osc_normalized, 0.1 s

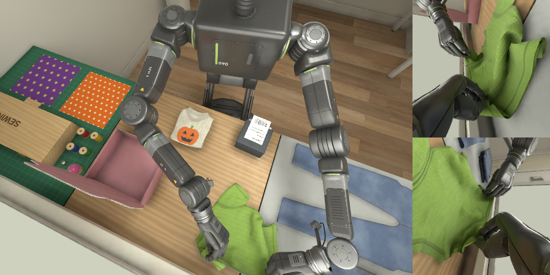R 724 26 84, 71 -14 -69, 26 96 8, 0, tips 14 47 122, 21 58 127, 4 55 125, -13 48 122, -27 50 109. L 764 243 64, 68 -9 -72, 5 100 -8, 0, tips 17 -50 120, 22 -60 126, 4 -54 124, -12 -50 121, -28 -53 110. Base. Camera 613 -1 779, -36 -8 -93, -19 98 -1

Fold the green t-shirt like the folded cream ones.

[0.000, 0.000, 0.000, 0.000, 0.000, 0.000, 1.00, 0.000, 0.000, 0.000, 0.000, 0.000, 0.000, 0.000, 0.000, 0.000, 0.000, 0.000, 0.000, 0.000, 0.000, 0.000, 0.000, 0.000, 0.000, 0.000, 0.000, 0.000, 1.00, 0.000, 0.000, 0.000, 0.000, 0.000, 0.000, 0.000, 0.000, 0.000, 0.000, 0.000, 0.000, 0.000, 0.000, 0.000, 0.000, 0.000, 0.000]
